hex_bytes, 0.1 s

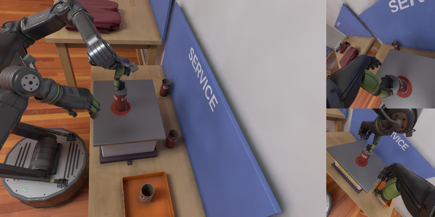R -180 555 399, 0 100 4, 88 -2 47, 34, tips 15 22 124, 21 71 126, 4 72 126, -13 72 122, -27 73 109. L -77 589 602, 0 100 1, -34 1 -94, 81, tips 21 4 124, 21 -92 125, 4 -92 125, -13 -92 122, -27 -94 108. Base. Camera 957, 12 77 62, 99 -16 0

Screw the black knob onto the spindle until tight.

8098017FE800800800A528008008008008008008008008008008008008008008007E48477FE8008008003017ED7EA7FF800800800800800800800800800800800800800800800
